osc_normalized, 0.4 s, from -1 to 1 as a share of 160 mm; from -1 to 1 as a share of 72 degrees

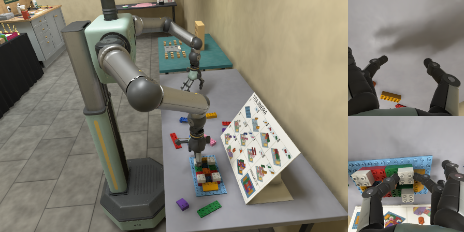R 389 -389 798, 1 -1 -100, -1 100 -1, 25, tips 0 -22 144, 23 78 145, 0 20 145, -23 78 145. L 475 260 820, 0 1 -100, 92 39 1, 76, tips 0 48 145, 23 -102 129, 0 -46 146, -23 -101 131. Base. Camera 273 -1119 1558, 3 82 -57, 100 -7 -6

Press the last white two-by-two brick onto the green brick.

[0.005, 0.002, 0.012, 0.000, 0.000, 0.000, 0.85, 0.000, -0.073, 0.041, 0.000, 0.000, 0.000, 0.000, 0.109, 0.073, 0.000, 0.000, 0.000, -0.001, 0.003, 0.000, 0.000, 0.000, 0.000, -0.21, 0.000, 0.000, 0.000, 0.000, 0.000, 0.000, 0.000, 0.000, 0.000, 0.000, 0.000, 0.000, 0.000, 0.000, 0.000]
